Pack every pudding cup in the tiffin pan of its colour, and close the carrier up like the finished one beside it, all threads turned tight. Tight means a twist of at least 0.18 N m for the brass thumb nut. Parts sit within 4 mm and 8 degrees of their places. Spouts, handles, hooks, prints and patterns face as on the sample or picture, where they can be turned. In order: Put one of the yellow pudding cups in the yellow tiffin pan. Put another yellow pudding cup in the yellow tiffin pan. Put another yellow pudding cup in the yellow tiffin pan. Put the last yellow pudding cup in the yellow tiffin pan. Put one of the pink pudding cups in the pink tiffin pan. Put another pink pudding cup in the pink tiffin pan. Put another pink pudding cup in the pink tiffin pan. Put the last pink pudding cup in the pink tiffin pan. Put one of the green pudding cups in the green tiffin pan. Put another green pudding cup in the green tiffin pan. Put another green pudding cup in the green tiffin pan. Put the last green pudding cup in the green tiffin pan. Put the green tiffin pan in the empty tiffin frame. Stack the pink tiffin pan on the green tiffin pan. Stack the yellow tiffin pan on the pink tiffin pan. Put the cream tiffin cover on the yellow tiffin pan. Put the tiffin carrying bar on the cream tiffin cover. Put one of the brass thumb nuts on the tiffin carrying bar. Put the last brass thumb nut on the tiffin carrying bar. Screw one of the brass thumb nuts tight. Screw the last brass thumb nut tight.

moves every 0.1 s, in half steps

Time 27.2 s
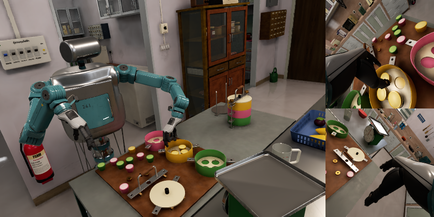C523 R410605435500600500578500437096t515488623i521606624m504606625e339606462 L492655501501600500563499578034t515487624i515420626m506457571e498599586

L382498534e505490547
L381500535e502494536
L381500535m500500501
L382500534
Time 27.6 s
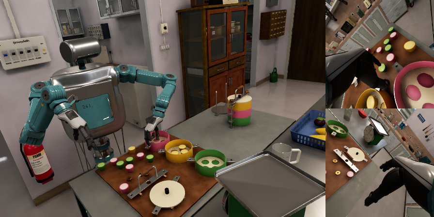C523 R410605435500600500578500437096t515488623i521606624m504606625e340606462 L467655508501600500563499578034t515487624i515420626m506457574e499597594

L382502534
L383506532
L387514532
L406528527
